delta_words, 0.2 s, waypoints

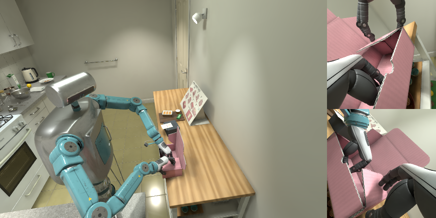R -21 828 658, 39 90 18, 66 -41 64, 61, tips 15 9 124, 21 85 126, 4 84 125. L -28 896 776, 9 99 -12, -78 15 61, 0, tips 14 -47 117, 24 -51 126, 3 -44 122. Base. Camera 911, -3 52 85, 100 6 0

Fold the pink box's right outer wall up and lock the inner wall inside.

R right 1 down 6 away 5 tipnear 3 ccw 8 tipleft 3 close 1t500500500i501499500m500500500 L left 1 down 11 away 2 tipleft 1t497505502i502495501m498493505 B500500500
